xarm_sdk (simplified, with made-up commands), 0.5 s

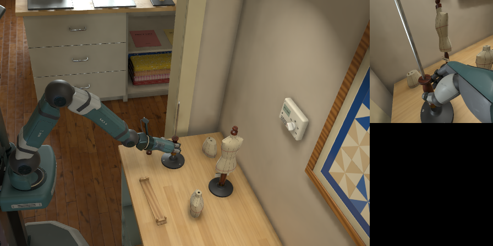R 670 106 109, 55 62 -56, 75 -66 0, 19, tips 15 29 124, 22 64 125, 3 64 125. Base. Camera 372 -1159 1330, 20 74 -64, 98 -17 10
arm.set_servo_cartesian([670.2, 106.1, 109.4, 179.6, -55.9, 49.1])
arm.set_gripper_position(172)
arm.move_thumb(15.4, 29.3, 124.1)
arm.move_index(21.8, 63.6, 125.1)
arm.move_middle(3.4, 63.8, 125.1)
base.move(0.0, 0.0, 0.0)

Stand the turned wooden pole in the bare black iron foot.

arm.set_servo_cartesian([671.2, 105.7, 105.6, 178.9, -54.9, 50.3])
arm.set_gripper_position(43)
arm.move_thumb(17.3, 50.1, 117.1)
arm.move_index(20.8, 49.8, 120.3)
arm.move_middle(3.9, 56.1, 122.3)
